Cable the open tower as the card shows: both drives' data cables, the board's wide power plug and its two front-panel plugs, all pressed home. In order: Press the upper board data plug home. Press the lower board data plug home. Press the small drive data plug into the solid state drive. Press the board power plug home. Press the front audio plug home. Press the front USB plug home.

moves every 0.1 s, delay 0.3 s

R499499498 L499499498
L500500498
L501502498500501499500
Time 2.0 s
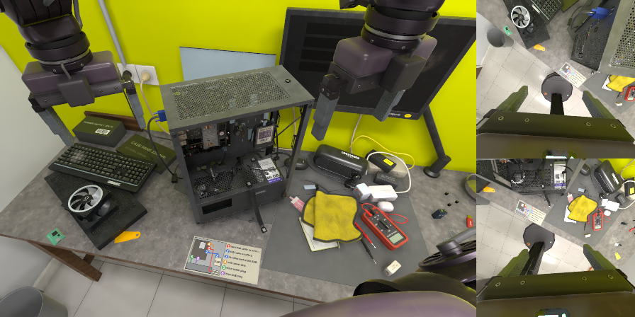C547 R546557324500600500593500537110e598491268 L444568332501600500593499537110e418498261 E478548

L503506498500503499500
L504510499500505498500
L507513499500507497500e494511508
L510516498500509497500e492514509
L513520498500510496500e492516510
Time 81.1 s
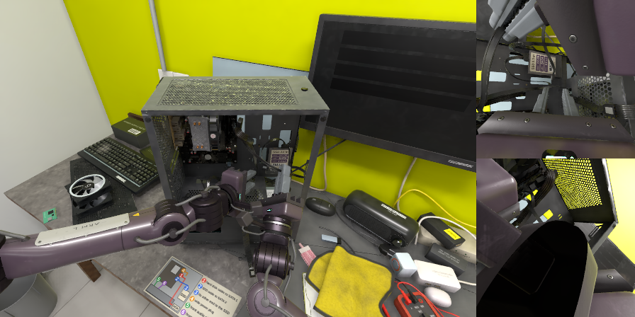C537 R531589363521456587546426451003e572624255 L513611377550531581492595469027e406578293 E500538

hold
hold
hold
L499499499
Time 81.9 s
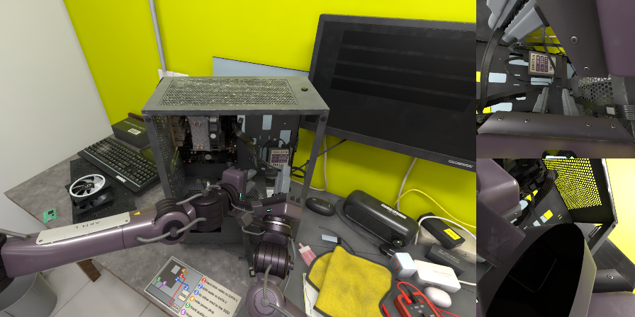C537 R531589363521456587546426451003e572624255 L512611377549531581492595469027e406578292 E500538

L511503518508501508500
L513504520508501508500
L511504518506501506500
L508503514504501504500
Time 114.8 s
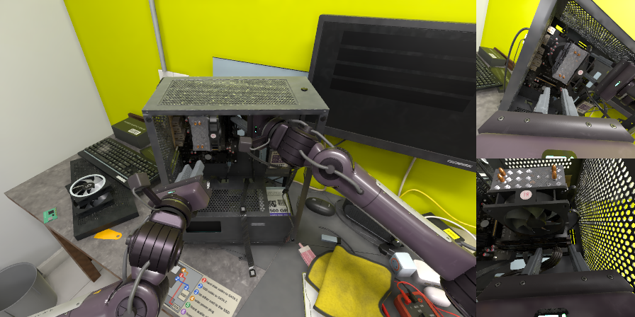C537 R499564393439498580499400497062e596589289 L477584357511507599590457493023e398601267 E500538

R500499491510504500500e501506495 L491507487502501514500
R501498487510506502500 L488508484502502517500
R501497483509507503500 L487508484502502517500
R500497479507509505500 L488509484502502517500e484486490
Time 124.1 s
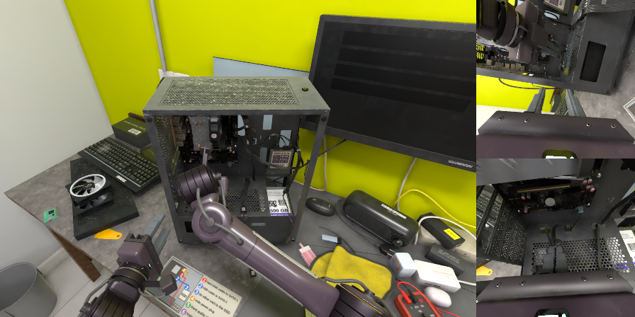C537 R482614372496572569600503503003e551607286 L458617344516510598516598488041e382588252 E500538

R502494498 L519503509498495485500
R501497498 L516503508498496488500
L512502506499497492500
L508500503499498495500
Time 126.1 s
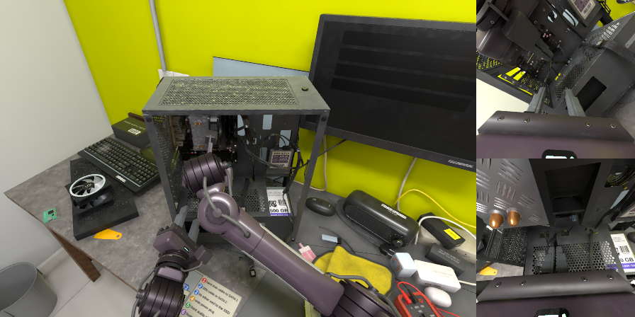C537 R484609372495572569600504503003e551606286 L471620352508511599552584487041e396604259 E500538

hold
R501498498 L501499499
Re502499500
hold
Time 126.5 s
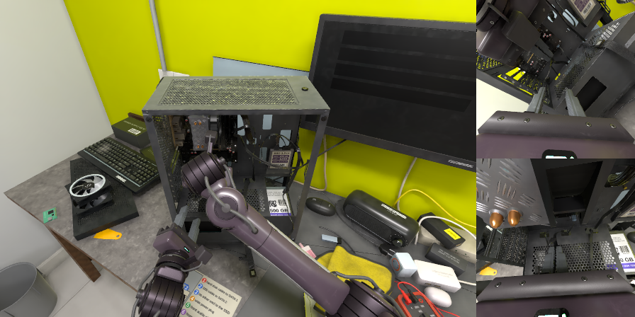C537 R484609372495572569600504503003e553607287 L471620352508511599552584487041e396603259 E500538

hold
Re499497503
hold
R502499499500500501500e498495505 L501499499500500500492
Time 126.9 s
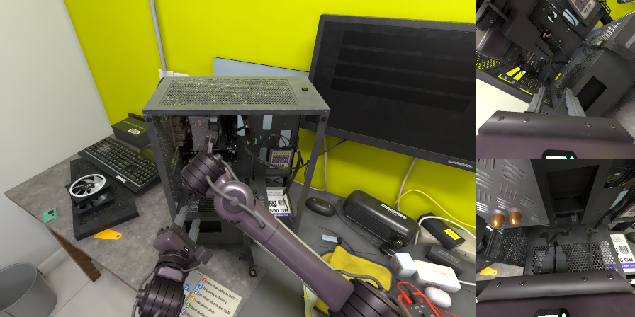C537 R484609372495572569600504503003e554607287 L471620352508511599552584487041e396604259 E500538

R501500499499501506500e497500500 L501497499500501505500
R502501499497502512500 L501492500500503512500
R502503498496503516500 L502490500500503516500
R503502498496504517500 L502490499499503517500
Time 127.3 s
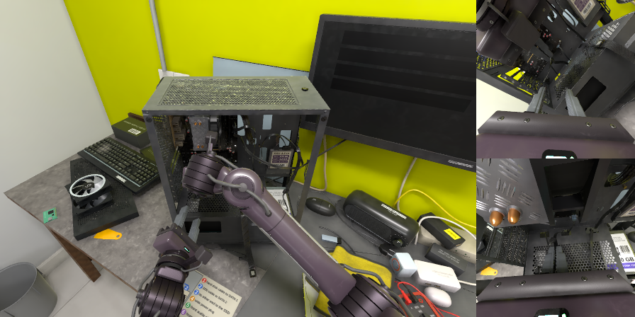C537 R484609372493572569600508502003e554605288 L471620352508511599550586487038e396603259 E500538

R503502498497504517500 L502490499499504518500
R503502499497504517500 L501490500499504518500
R503502499497504517500 L501491500499503517500e495490508
R502502498497504517500 L501490500500503517500
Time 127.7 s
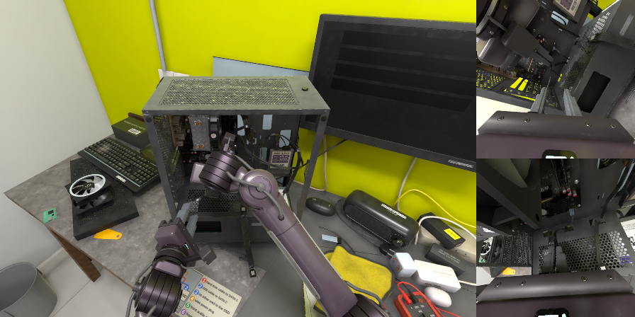C537 R484611372478573565595532496003e552612280 L471616352510514598525595484033e394600260 E500538

R502502498498505517500e497508486 L501490500500503517500
R502502498498505517500 L501490499499503517500
R503503499498505517500 L502490499499504517500
R502502498498506517500 L502490500499504517500
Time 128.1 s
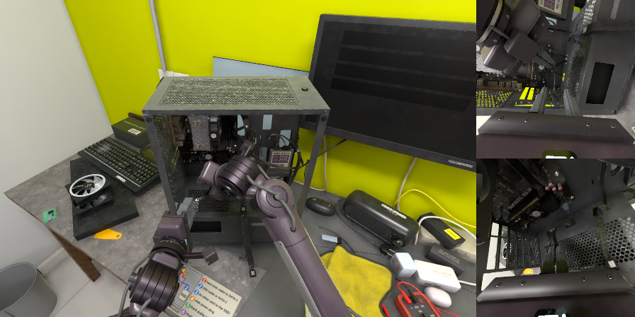C537 R485612371464568564582555488003e549617272 L471612353510518598499598482033e392596263 E500538

R502502498498506516500e499507486 L501490500499503517500
R502503498498506516500e505506489 L501491499499503517500
R503502499499505515500 L501491500499503515500
R502501499499504513500 L501491500500503513500
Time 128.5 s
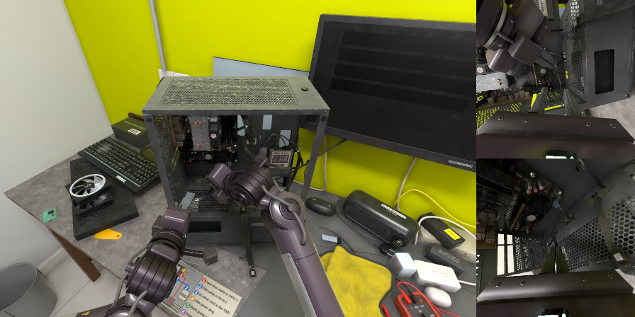C537 R485613371453559565564574479003e547621265 L472608353510522597472594481033e391593265 E500538

R501501498499504509500 L501493500500502510500
R501500498500503505500 L501496499500501506500
R501500499500501502500 L502497499
hold
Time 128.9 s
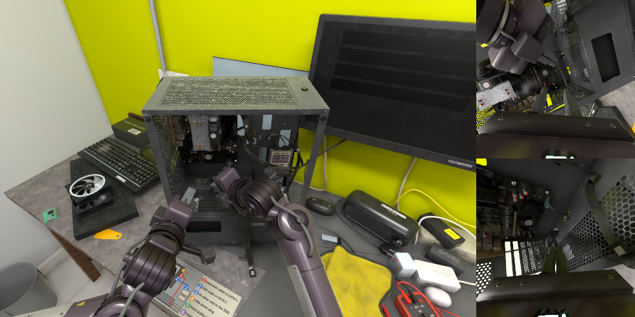C537 R486614371447551568547584474003e547623259 L471605354509525596453586482033e390590267 E500538

hold
L501499499
hold
L501499498500500500504
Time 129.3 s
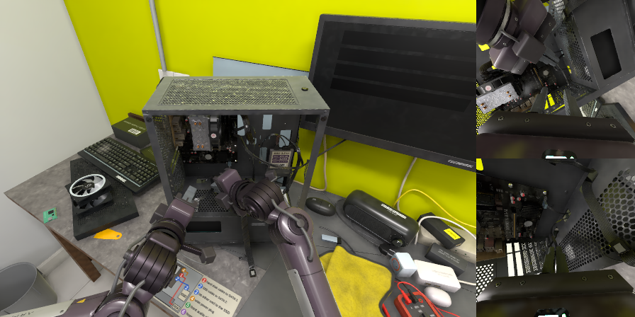C537 R486614371447550568546585473003e547623259 L472604354509525596452586482033e390590267 E500538

L501501498499498496500
L500503499498495489500
L500505499497493485500
L500505499497493485500
L500505498497493485500
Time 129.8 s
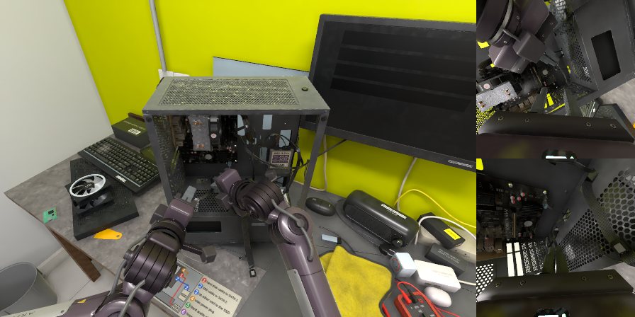C537 R486614371447550568546585473003e547623259 L471605354508526596459589479037e391592267 E500538

L500504498497493484500
L500504498497493484500
L500505498497493485500e506506501
L500505499498493485500
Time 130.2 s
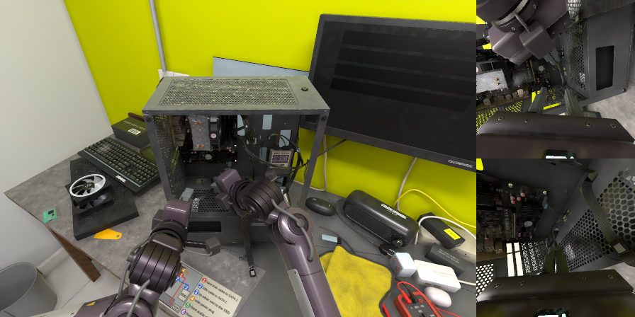C537 R486614371447550568546585473003e547623259 L471607354504530595484595471037e393596267 E500538

L500505499498493485500
L500505499497493486500
L500505501497493487500
L501506505498495489500
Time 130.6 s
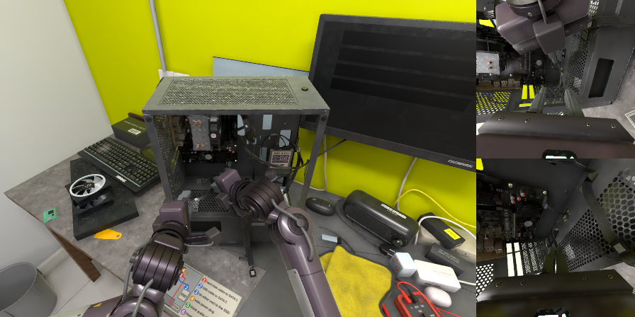C537 R486614371447550568546585473003e547623259 L470610354501533595510594467037e395599266 E500538

L501507510499497492500
L500507514499498496500
L501506517
L501506516
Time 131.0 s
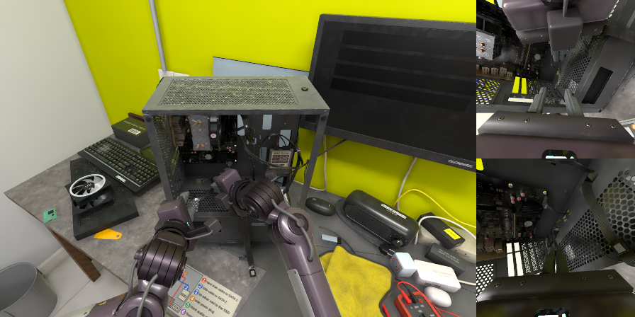C537 R486614371447550568546585473003e547623259 L470613357500536593528590466037e397601265 E500538

L502505514
L502502508
L501500502
hold
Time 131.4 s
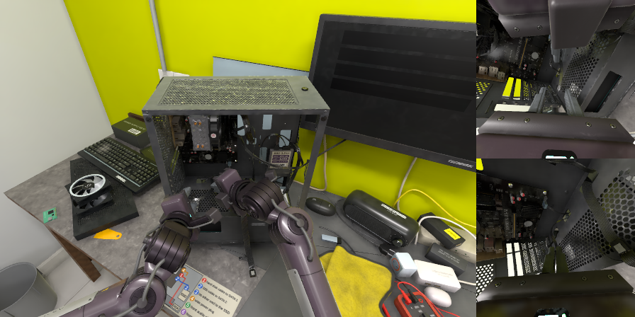C537 R486614371447550568546585473003e547623259 L470616364499536593530589465037e399603265 E500538

L501499498500500500464
hold
L501499499
hold
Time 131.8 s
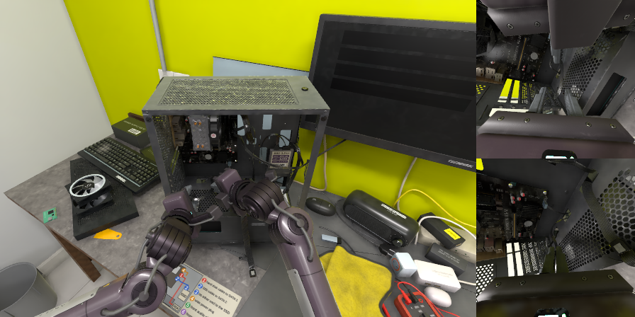C537 R486614371447550568546585473003e547623259 L470616365500536593530589465037e399603265 E500538

hold
hold
hold
hold
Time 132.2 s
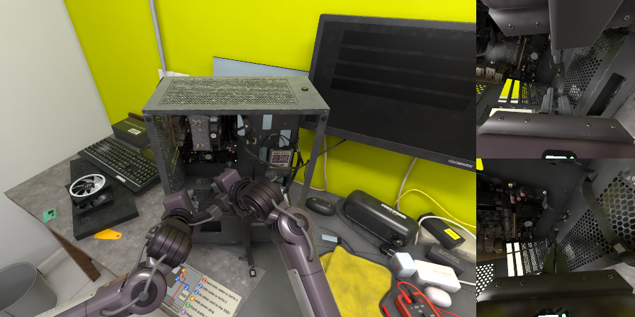C537 R486614371447550568546585473003e547623259 L470616365500536593530589465006e399603265 E500538

R501499498500500500519
hold
hold
hold
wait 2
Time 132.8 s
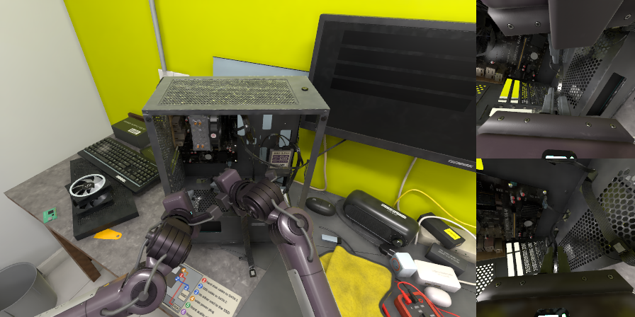C537 R486614371447550568546585473021e547623258 L470616365500537593530589465006e399603265 E500538

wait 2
Re505499504
Re515499509
Re523498514
Re525496515
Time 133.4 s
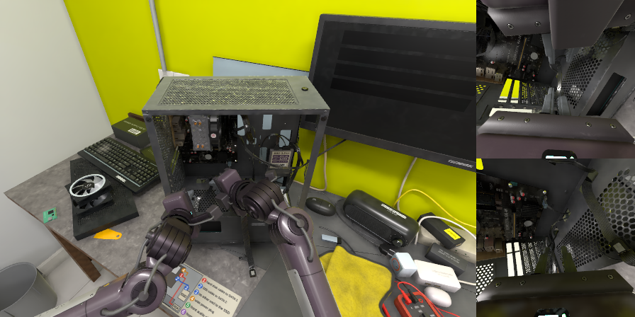C537 R486614371447550568546585473022e548623259 L470616365500536593530589465006e399603265 E500538

R501499499500500501500e523495514
R501499498499499502500e513496509 L501499499501501501500
R501499496498498502500e502498503 L502499499
R500499491496497504500e497500501 L503499500503503502500
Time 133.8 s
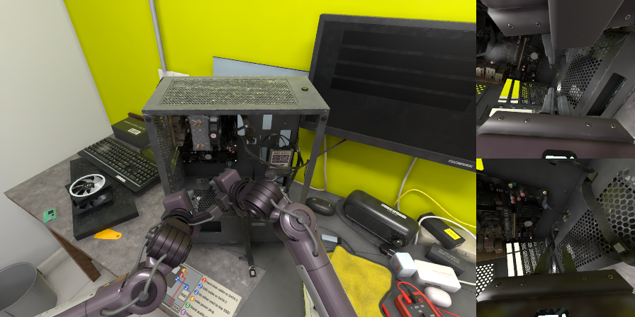C537 R486614371447550568545585473022e558622264 L470616365500537593530589465006e399603265 E500538

R499499486494495507500e492501499 L504498502505505503500
R500498483492494509500e486501498 L505499504506507504500
R500498482491493510500 L507499505506509505500
R498500485492494509500 L507499505507510506500
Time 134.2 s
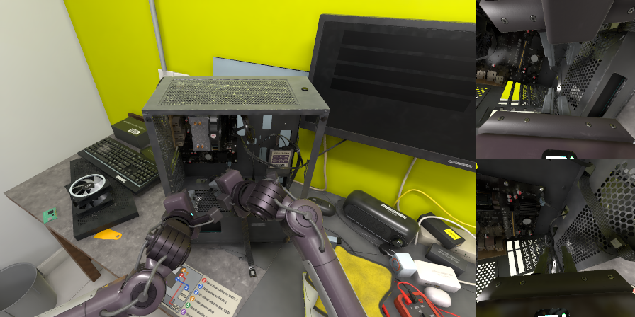C537 R486614367441550563541586470022e558622264 L470616366503532595525591468006e398602264 E500538

R496502490493496507500 L506498505508510506500
R494504497496497504500 L506498503507508505500
R492504502499498501478 L504499502505506504500
R495503502 L503499501
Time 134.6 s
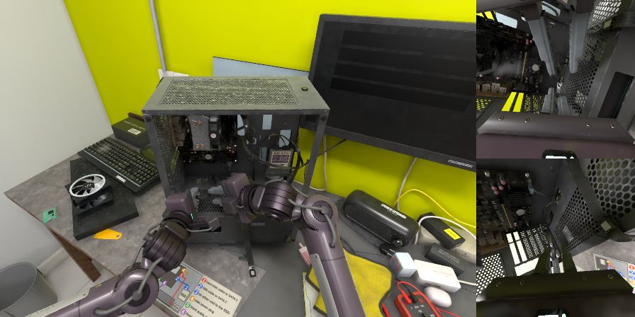C537 R485615362429549551532587462022e552622264 L473616369514523596513596475006e395600263 E500538

R499500500500500500500 L502499500501502501500
hold
hold
L500498500
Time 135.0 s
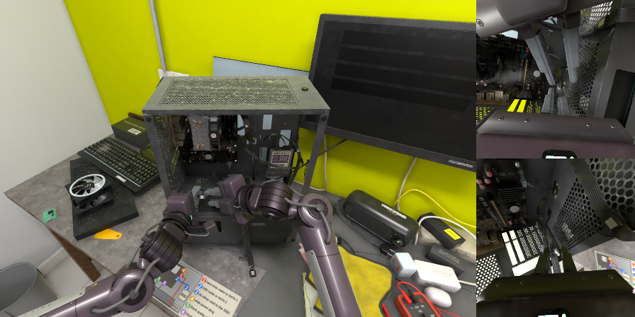C537 R482616362428549550532587462008e552621265 L474616369520519596508597479006e394599263 E500538

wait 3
L500498499500500500521
hold
R502500499
hold
hold
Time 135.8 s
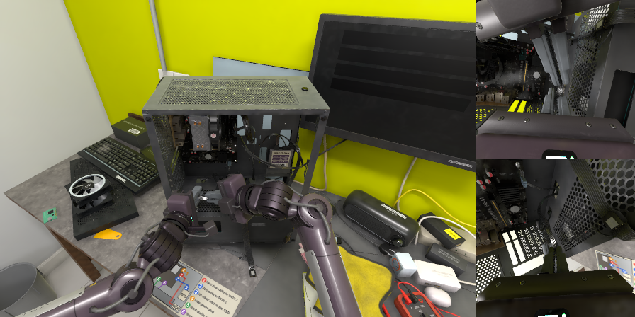C537 R482616362428548550532587462004e551621265 L474616369520519596508597479006e394598263 E500538

hold
hold
hold
L501499499500499500500
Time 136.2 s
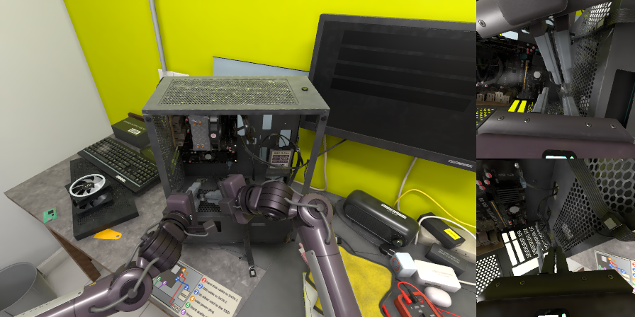C537 R482616362428549550532587462004e552621265 L474616370520519596508597479027e394598263 E500538

L501500499500498500500
L500500498500496501500
L499499496500493502500
L498499495500489503500
L498500494499486503500e525515513
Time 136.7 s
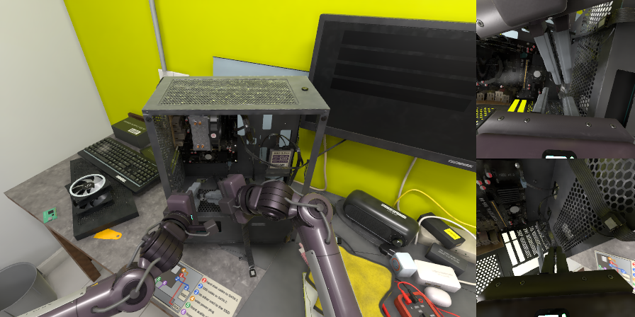C537 R482616362428549550532587462004e552621265 L474616370517519597508597479027e395600264 E500538

L498500494499486503500
L498499495499488503500
L498500496499491502500
L499500497499495501500
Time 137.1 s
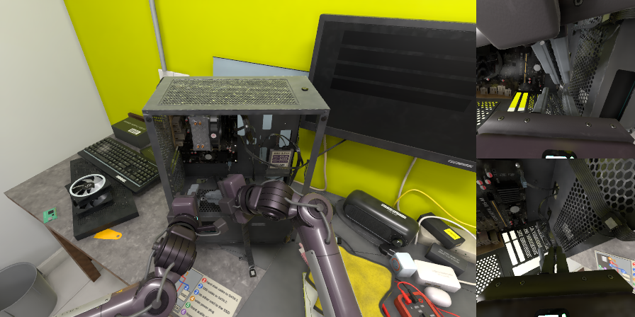C537 R482616363428549550532587462004e552621265 L472616368498521598508598480027e404605268 E500538

hold
L500499499500499500500
hold
hold
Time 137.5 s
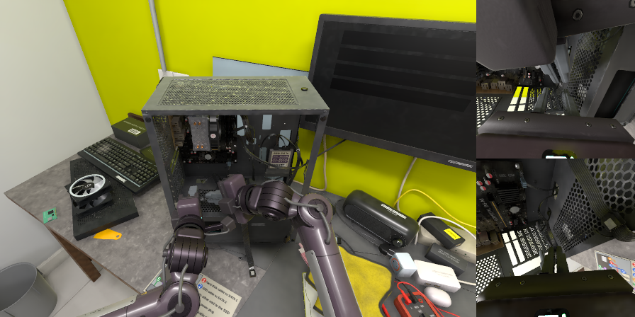C537 R482616362428549550532587462004e551621265 L472616367490522597508597479027e410608270 E500538

L503500501505501497500
L505501504509502494500
L505501504510502493500
L505500504509503493500
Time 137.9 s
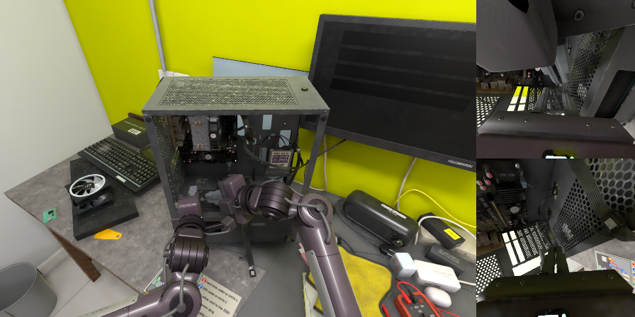C537 R482616362428549550532587462004e551621265 L472616367490519598510598482027e410608270 E500538

L504500503508502495500
L503500502506501497500
L503500501503501498500
hold
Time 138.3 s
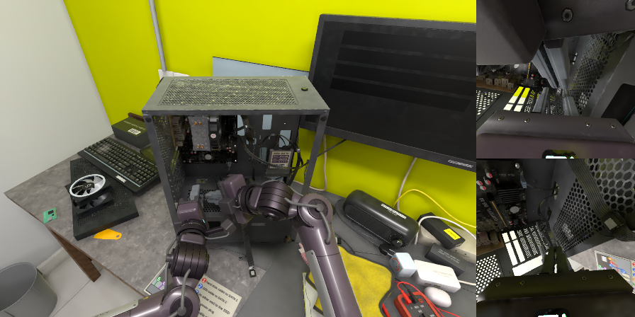C537 R482616362428549550532587462004e552621265 L474617369494507600519598494027e410609268 E500538

L500499500
L500499500500500500474
L500499499
hold
